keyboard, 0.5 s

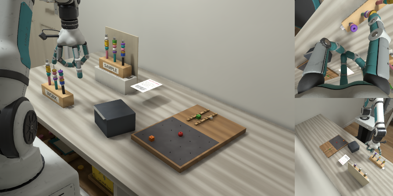R -266 447 1115, 0 100 0, 72 0 69, 7, tips 0 -11 133, 89 -29 145, 7 10 133, -6 8 132, -89 -29 145. Base. Camera 622, 2 46 89, 100 -3 0

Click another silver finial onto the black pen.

> a46 f5 w10 q1 x7 thumb 0 1 -1 middle 1 -1 0 ring 0 1 1
